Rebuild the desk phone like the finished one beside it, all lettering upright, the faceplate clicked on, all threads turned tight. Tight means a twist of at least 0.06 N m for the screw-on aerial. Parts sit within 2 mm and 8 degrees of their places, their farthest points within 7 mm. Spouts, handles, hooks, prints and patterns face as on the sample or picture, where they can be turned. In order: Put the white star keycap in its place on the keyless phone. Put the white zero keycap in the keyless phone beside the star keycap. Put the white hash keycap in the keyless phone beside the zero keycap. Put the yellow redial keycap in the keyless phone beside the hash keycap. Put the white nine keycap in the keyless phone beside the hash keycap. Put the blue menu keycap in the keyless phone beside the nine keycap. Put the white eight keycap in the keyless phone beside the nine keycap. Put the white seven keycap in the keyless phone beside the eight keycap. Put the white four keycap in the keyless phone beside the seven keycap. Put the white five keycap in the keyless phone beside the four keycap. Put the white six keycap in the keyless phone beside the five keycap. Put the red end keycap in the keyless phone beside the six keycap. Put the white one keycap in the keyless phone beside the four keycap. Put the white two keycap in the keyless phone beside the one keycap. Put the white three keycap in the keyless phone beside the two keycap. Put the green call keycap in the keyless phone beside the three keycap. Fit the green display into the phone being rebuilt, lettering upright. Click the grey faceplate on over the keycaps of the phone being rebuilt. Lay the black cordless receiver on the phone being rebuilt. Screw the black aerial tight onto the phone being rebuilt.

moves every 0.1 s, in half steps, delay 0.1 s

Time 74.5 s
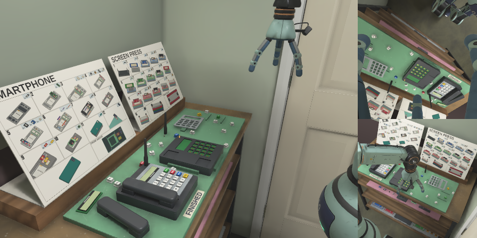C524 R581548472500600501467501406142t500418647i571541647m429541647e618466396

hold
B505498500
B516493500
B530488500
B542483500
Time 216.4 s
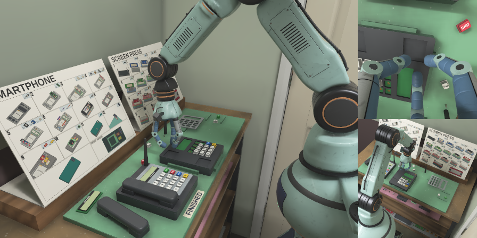C524 R492610452508599486431516571024t500480647i517510647m483510646e547489439

R411502464509488511500
R431502473508492510500
R456502482505496506500
R481500492502498504500i500499500
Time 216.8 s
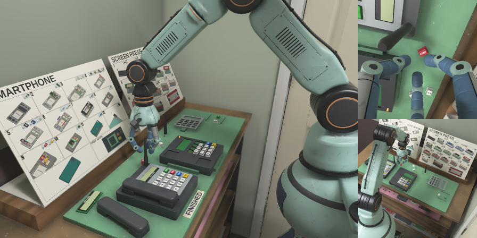C524 R475610445502600493426506567024t500480647i517510647m483510646e540494433

hold
R500500500
hold
R500502500
R500514500
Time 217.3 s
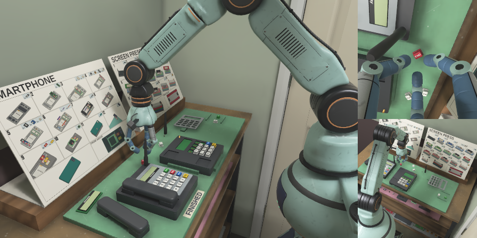C524 R473610444501600494425505566024t500480647i517510647m483510646e539495433

R500526500
R500534500
R500538500
R502534501
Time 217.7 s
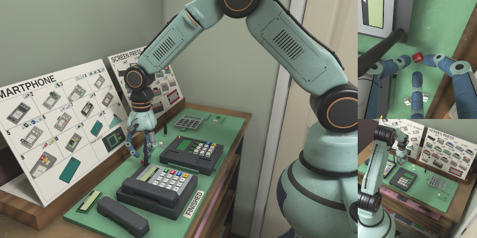C524 R473615444501600494425505566024t500480647i517510647m483510646e537497433

R500524500
R500512500
hold
R500500500
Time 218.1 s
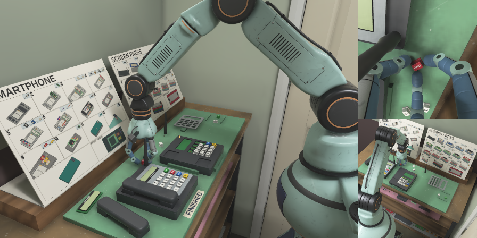C524 R473621444501600494425505566024t500480647i517510647m483510646e534500434

R500500500500502500500
hold
hold
Rt500506500i495498500m504498501
hold
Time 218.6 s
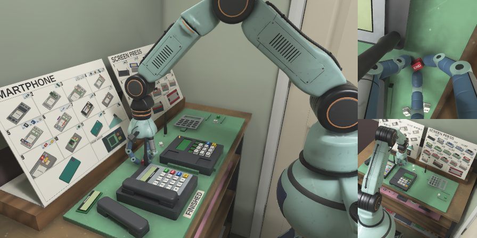C524 R473621444501600494426505567024t500480647i517510647m483510646e534500434

Rt500506500i495497500m504498500
Rt500506500i495497500m506497500
Rt500504499i497498499m506497499
Ri496498498m504498498
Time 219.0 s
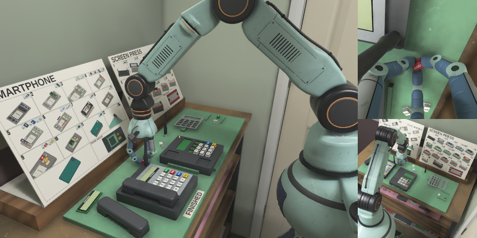C524 R473621444501600494426505567014t500486647i513507647m486508647e534500434

Rt500502498
Ri497498498
hold
hold
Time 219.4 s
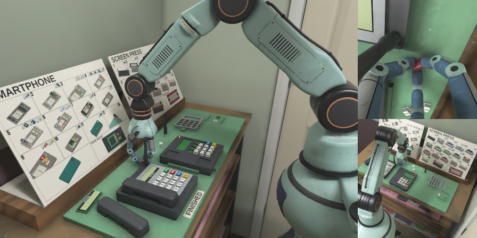C524 R473621444501600494426505567013t500487647i512507647m486508647e534500434

R500484500
R503466502500504500500
R520460509499526497500
R540462520497552493500
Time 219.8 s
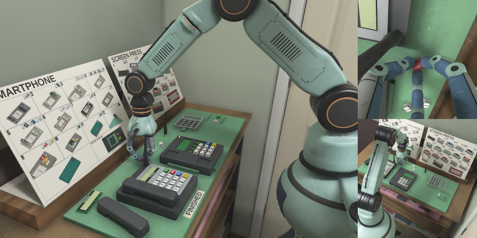C524 R474617444501600494427505568013t500486647i512507647m486508647e536498433

R551470525497568491500
R555480526498574489500
R557484527499574487500
R557484527499574487500
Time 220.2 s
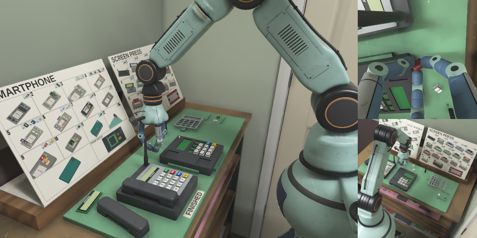C524 R484611449503600491466510594013t500486647i512507647m486508647e543491435

R556486528499574487500
R554488527499574487500
R555490526500574486500
R557494527501574484500m503497499
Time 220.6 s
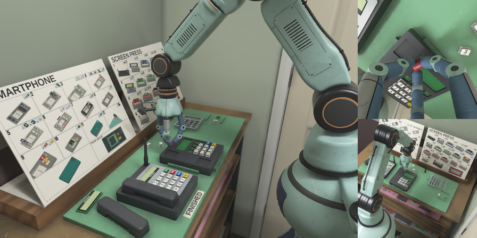C524 R496607455506599487523512597013t500486647i512507647m486508647e550486438

R557496527501574484500
R557498527501576484500
R556500528502574482500
R557502527504572481500
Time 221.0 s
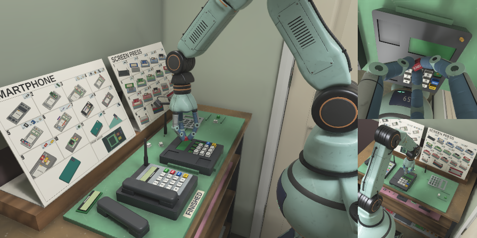C524 R509606461508598483573506568013t500486647i512507647m486508647e556483441

R555504526504572481500
R551508525502568482500
R535518516503544488500
R516526508502520494500
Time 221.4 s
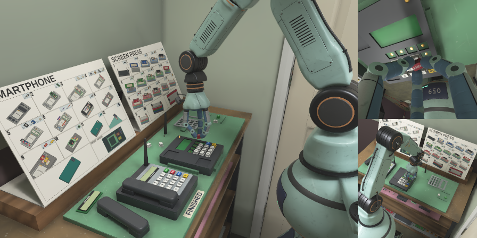C524 R521608467511597479598493520013t500486647i512507647m486508647e560482444

R503520502
R500508500501502498500
hold
hold
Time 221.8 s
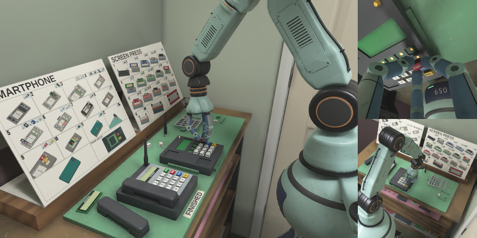C524 R523611468512597479599490511013t500486647i512507647m486508647e558484446

R500504500493502495500
R500510500490506490500
R499512502
R499510502
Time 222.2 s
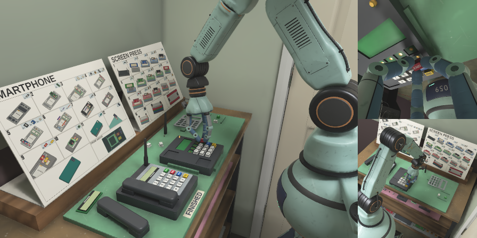C524 R524612468515596475599487509013t500486647i512507647m486508647e557486448

R501504503500500500500
R498502506
hold
R498502503
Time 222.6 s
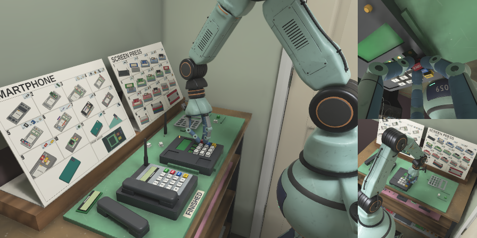C524 R523614468515595474599486508013t500486647i512507647m486508647e555487449

Ri499498500m504497498
hold
hold
Rt500502500i500499500m502499499
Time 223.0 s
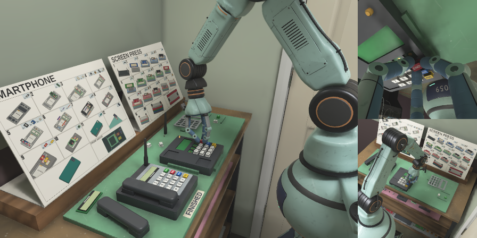C524 R523614469515595474599486508013t500486647i511507647m486507647e555487449

Rt500501500i500500499m500501500
Rt500498500i502501500m498501500
Rt500495500i504502500m497502500
Rt500493499i506503500m496502499
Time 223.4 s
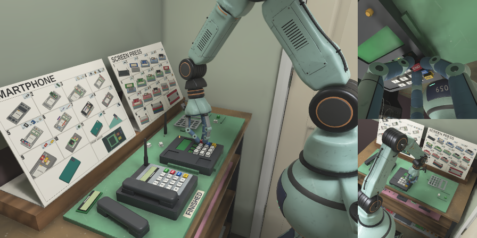C524 R523614469515595475599486508014t500486647i511507646m485508648e555487450

Rt500496499i507503500m498502499
Ri507503501
Ri506502501m501500500
Ri505502502
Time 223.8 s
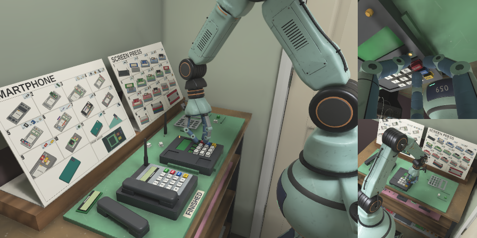C524 R523614469515595475599486508023t500480646i516510645m482510647e555487450

Ri505502502
Ri500500501
Ri497499500
hold
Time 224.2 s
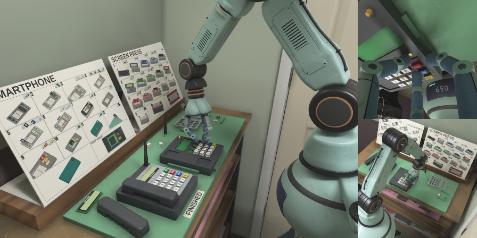C524 R523614469515595475599486508026t500480646i520511647m483510647e555487450

R496490499
R487474501502500501500
R457470502507496507500
R415480505515492513500
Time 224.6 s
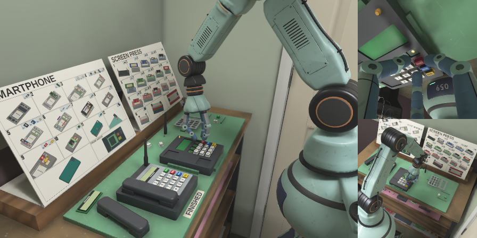C524 R521610469515596476599487509024t500480646i517510647m483510647e556486448

R385488506520492516500
R377494506519492518500
R377500506521490519500
R379506507522490517500
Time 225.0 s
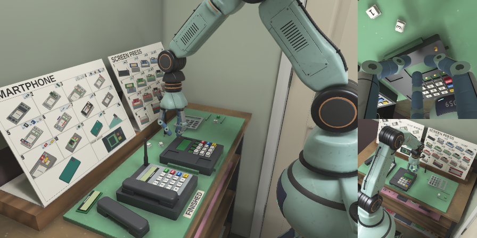C524 R496608471504599490599497514024t500480646i517510647m483510647e551488444

R395510506519492515500
R425514504514494512500
R457512502509496508500
hold
